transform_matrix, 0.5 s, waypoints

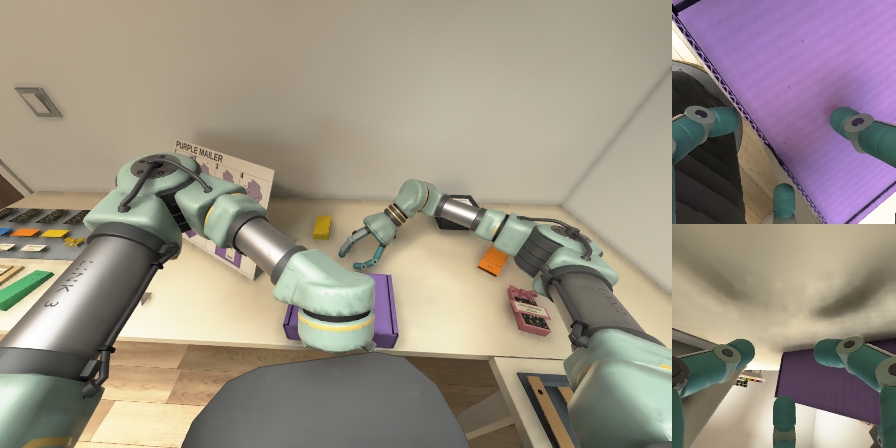R 519 -99 46, -18 74 -64, -97 -4 23, 49, tips 0 -32 147, 28 17 146, -28 17 146. L 315 -45 72, 34 -7 -94, 92 -19 35, 73, tips 0 45 146, 38 -22 146, -39 -22 146. Base. Head -7 40. Camera 110 -12 514, 76 -9 -65, -12 -99 0
right matrix: -0.143 -0.973 -0.179 0.519 -0.666 -0.039 0.745 -0.099 -0.732 0.226 -0.643 0.046; gripper: 0.049; thumb: 0.000 -0.032 0.147; index: 0.028 0.017 0.146; middle: -0.028 0.017 0.146
left matrix: 0.207 0.918 0.338 0.315 0.978 -0.195 -0.070 -0.045 0.002 0.345 -0.938 0.072; gripper: 0.073; thumb: 0.000 0.045 0.146; index: 0.038 -0.022 0.146; middle: -0.039 -0.022 0.146
base: 0.000 0.000 0.000
head: -0.122 0.700

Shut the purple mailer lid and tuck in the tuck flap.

right matrix: -0.143 -0.974 -0.177 0.518 -0.666 -0.037 0.745 -0.149 -0.732 0.224 -0.643 0.099; middle: -0.028 0.017 0.147
left matrix: 0.209 0.913 0.349 0.346 0.978 -0.195 -0.076 -0.051 -0.001 0.357 -0.934 0.071; gripper: 0.074; index: 0.039 -0.022 0.146; middle: -0.039 -0.022 0.147
